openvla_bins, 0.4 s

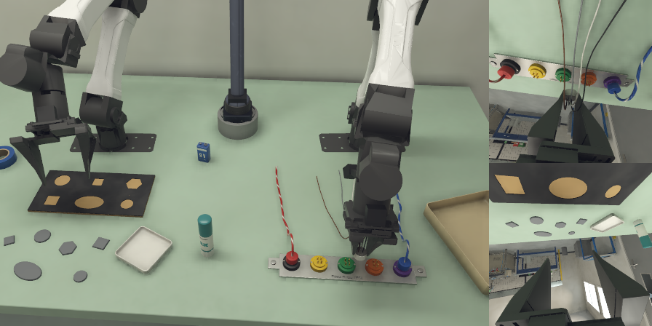R -334 25 843, 18 98 -10, 97 -16 19, 75. L 203 150 788, -3 96 29, 99 6 -9, 21. Camera 699, 0 -74 -67

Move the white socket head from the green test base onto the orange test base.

128 128 128 128 128 128 255 151 130 129 129 128 126 55
